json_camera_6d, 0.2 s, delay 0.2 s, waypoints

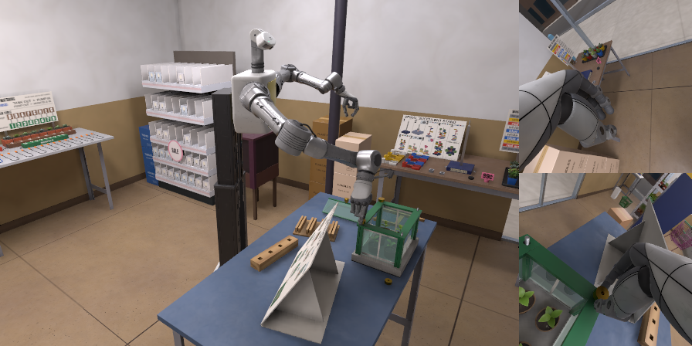R 391 178 1331, 3 93 37, -50 33 -80, 9, tips 16 32 134, 17 67 135, 7 48 68, -11 46 60. L 552 -359 2129, 2 93 37, -100 1 3, 18, tips 16 -34 134, 26 -68 135, 7 -68 135, -11 -44 71. Base. Camera 851, -2 -93 -37
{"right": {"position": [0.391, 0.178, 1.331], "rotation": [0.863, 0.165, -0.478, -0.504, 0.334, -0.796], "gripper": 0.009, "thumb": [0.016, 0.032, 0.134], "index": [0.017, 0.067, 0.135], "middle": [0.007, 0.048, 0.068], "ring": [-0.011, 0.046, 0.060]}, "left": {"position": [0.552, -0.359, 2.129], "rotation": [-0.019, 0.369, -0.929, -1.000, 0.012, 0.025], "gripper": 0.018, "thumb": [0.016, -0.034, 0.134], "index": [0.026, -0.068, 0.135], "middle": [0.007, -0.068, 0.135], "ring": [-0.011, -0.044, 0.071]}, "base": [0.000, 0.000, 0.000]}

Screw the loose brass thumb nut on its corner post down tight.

{"right": {"position": [0.392, 0.178, 1.331], "rotation": [0.863, 0.166, -0.476, -0.504, 0.332, -0.797], "gripper": 0.000, "thumb": [0.016, 0.037, 0.133], "index": [0.018, 0.062, 0.134], "middle": [0.007, 0.048, 0.067], "ring": [-0.011, 0.047, 0.060]}, "left": {"position": [0.552, -0.359, 2.128], "rotation": [-0.019, 0.369, -0.929, -1.000, 0.012, 0.025], "gripper": 0.018, "thumb": [0.016, -0.034, 0.134], "index": [0.026, -0.068, 0.135], "middle": [0.007, -0.068, 0.135], "ring": [-0.011, -0.044, 0.071]}, "base": [0.000, 0.000, 0.000]}
